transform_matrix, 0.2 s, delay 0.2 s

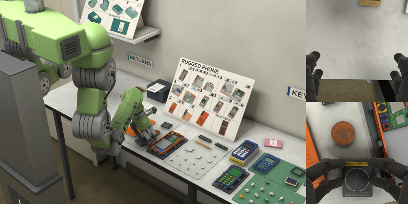R 452 -56 15, 26 -6 -96, -23 -97 0, 33, tips 18 -25 130, 18 24 129, -18 32 131, -18 -32 131. L 531 357 164, 0 0 -100, 0 -100 0, 126, tips 18 74 147, 18 -74 147, -18 -74 147, -18 74 147. Base. Camera -617 -1088 1077, 63 59 -50, 66 -75 -3
right matrix: 0.938 -0.228 0.259 0.452 -0.220 -0.974 -0.059 -0.056 0.266 -0.002 -0.964 0.015; gripper: 0.033; thumb: 0.018 -0.025 0.130; index: 0.018 0.024 0.129; middle: -0.018 0.032 0.131; ring: -0.018 -0.032 0.131
left matrix: 1.000 0.000 -0.002 0.531 0.000 -1.000 0.000 0.357 -0.002 0.000 -1.000 0.164; gripper: 0.126; thumb: 0.018 0.074 0.147; index: 0.018 -0.074 0.147; middle: -0.018 -0.074 0.147; ring: -0.018 0.074 0.147
base: 0.000 0.000 0.000

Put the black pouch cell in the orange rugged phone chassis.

right matrix: 0.938 -0.228 0.260 0.452 -0.220 -0.974 -0.059 -0.056 0.266 -0.002 -0.964 0.019; gripper: 0.025; thumb: 0.018 -0.021 0.129; index: 0.018 0.020 0.128; middle: -0.018 0.023 0.128; ring: -0.018 -0.023 0.128
left matrix: 1.000 0.000 -0.002 0.532 0.000 -1.000 0.001 0.357 -0.002 -0.001 -1.000 0.164
